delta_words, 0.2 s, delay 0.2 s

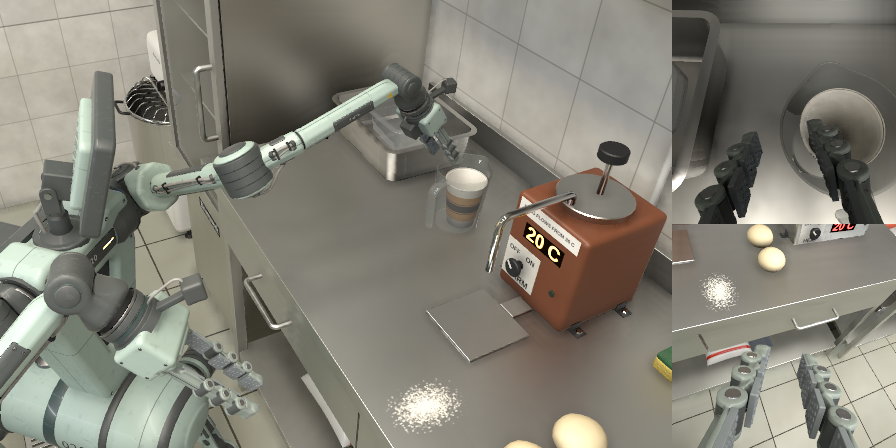R -92 666 507, 71 70 -2, -4 1 -100, 28. L 253 755 1216, 46 82 34, 66 -7 -75, 44. Camera 918, 2 62 78, 100 -3 0

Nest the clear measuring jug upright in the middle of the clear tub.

R right 0 L right 4 down 18 away 3 tipaway 0
